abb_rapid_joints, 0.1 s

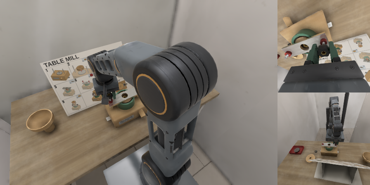R joints -8 3 119 0 58 -161, 414 47 178, 1 0 -100, 19 98 0, 31. Torso joints 488. Base. Camera 7 127 662, 56 -33 -76, -51 -86 0
MoveAbsJ [-7.5,2.6,119.3,0.1,57.8,-161.4], vmax, fine, tool0;
g_MoveTo 31.4;
Set_torso [488.1];
Set_base [0.0,0.0,0.0];

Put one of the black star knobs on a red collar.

MoveAbsJ [-7.4,3.1,119.4,0.1,57.3,-161.5], vmax, fine, tool0;
g_MoveTo 0.9;
